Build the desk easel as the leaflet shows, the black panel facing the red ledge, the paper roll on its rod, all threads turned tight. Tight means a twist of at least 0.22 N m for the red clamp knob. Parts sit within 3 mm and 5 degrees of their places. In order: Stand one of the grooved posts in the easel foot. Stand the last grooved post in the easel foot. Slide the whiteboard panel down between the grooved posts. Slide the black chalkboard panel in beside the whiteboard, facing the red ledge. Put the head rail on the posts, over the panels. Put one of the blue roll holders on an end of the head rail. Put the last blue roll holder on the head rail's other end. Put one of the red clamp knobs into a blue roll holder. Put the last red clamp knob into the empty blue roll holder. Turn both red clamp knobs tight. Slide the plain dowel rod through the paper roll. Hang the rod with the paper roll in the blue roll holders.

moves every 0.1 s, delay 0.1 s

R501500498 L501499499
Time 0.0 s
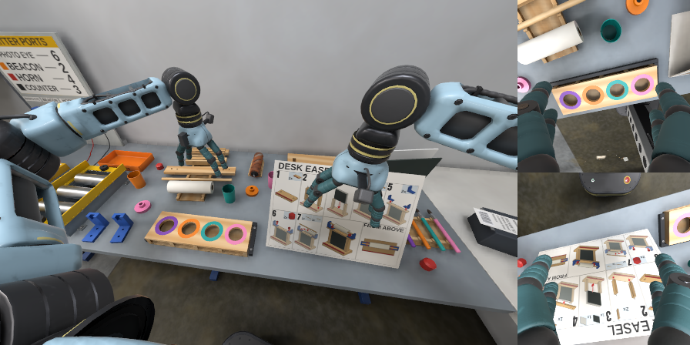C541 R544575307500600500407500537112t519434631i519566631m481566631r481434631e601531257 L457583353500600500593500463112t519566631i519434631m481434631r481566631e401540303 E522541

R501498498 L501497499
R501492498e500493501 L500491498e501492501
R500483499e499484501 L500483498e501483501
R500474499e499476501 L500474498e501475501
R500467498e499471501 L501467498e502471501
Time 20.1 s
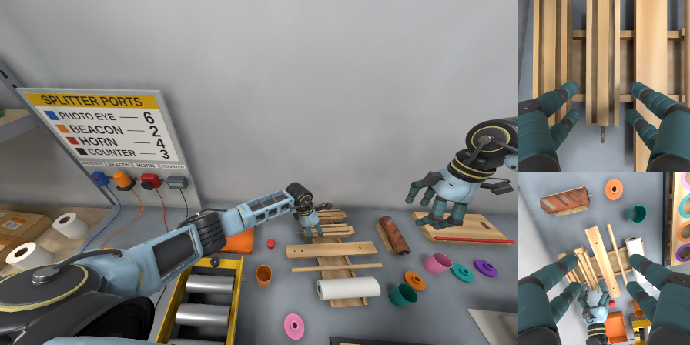C541 R608595316500600500473500404056t519464631i519536631m481536631r481464631e617547240 L555657343542591502504500400056t519536631i519464631m481464631r481536631e467599303 E522541

L499516499
hold
hold
hold
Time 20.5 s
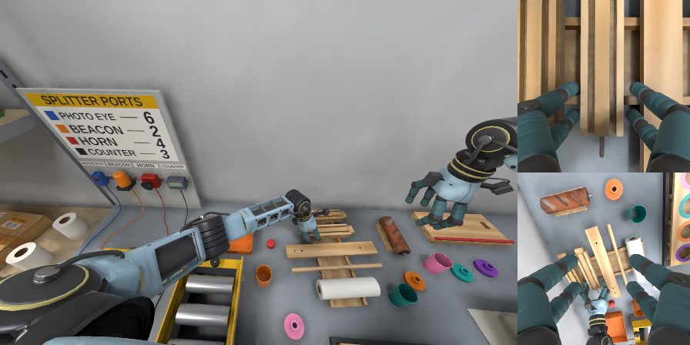C541 R608595316500600500473500404056t519464631i519536631m481536631r481464631e617547240 L555665343542591502504500400056t519536631i519464631m481464631r481536631e468600301 E522541

hold
Lt500495500i500505500m500505500r500495500
hold
Lt500495500i500505500m500505500r500495500
Lt500495500i500505500m500505500r500495500
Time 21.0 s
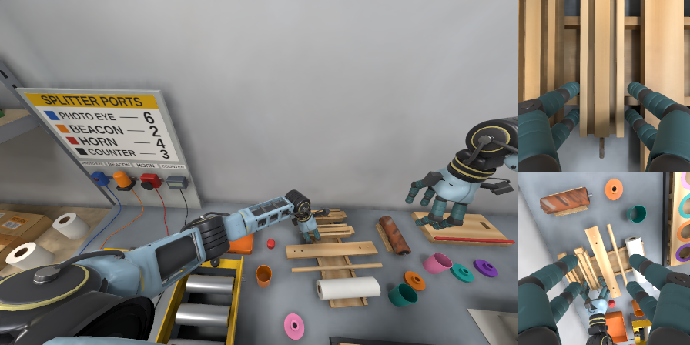C541 R608595316500600500473500404056t519464631i519536631m481536631r481464631e617547240 L555666343542591502504501400050t519533631i519467631m481467631r481533631e468600301 E522541

Lt500498500
Lt500488497i500520495m500520495r500480495
Lt500478493i500535487m500534487r500466487
Lt500474491i500540482m500540482r500460482
R498501499500500499500 Lt500476492i500537484m500537484r500463484
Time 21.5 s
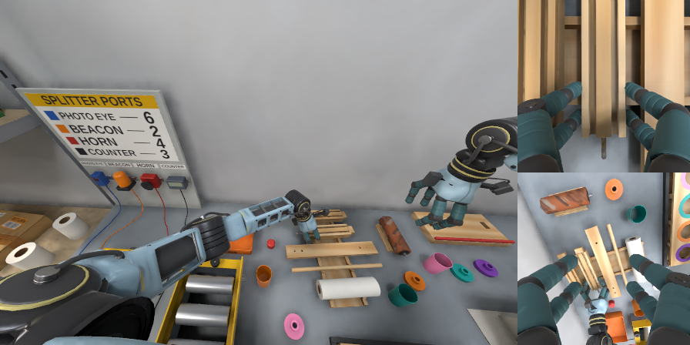C541 R608595316500600500473500404056t519464631i519536631m481536631r481464631e617547240 L555666343542591502504501400041t519529630i519471631m481471631r481529631e468600301 E522541

R498514499499500495500 L498495499t500478493i500535486m500535486r500465486
R499530500497500490500 L498489499t500480494i500533487m500533487r500467487
R498550500496500484500 L498475500i500532488m500532488r500468488
R498566501494500479500 L498461500499498499500t500481494i500531488m500531488r500469488e491497507
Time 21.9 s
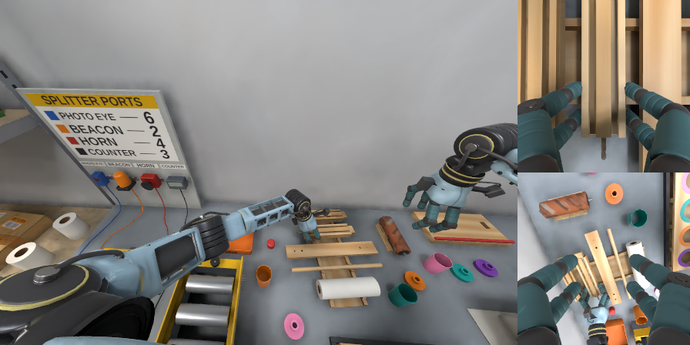C541 R608600316506600498473500404056t519464631i519536631m481536631r481464631e617548241 L555664343542591502504501400041t519528630i519471631m481471631r481529631e468600302 E522541

R498574501494500476500 L496450498498491499500i500531489r500469489e487498507
R498578501494500474500 L493447495495482500500m500530489r500470489e486499506
R498580500494500474500 L489453491493469501500e487503503
R498579500494499474500 L487462489490458502500e490506498
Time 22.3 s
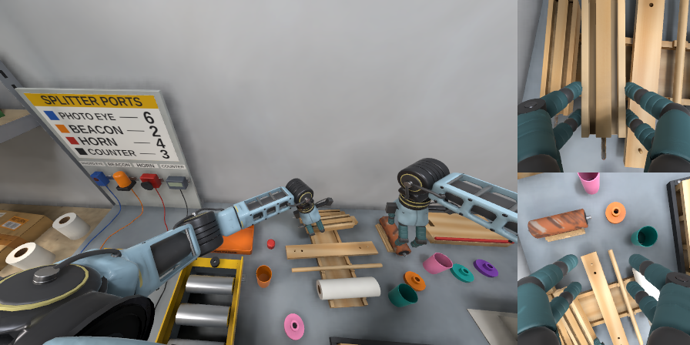C541 R609624316531595490473499404056t519464631i519536631m481536631r481464631e613554248 L554649342542591505516498401041t519528630i519471631m481471631r481529631e464599304 E522541

R499568500495499477500 L486470487489451502500
R499554500496499482500 L485474488488448502500
R499533499498499488500 L485476487488447501500e500503497
R498517499 L485476487488446501500e501496503
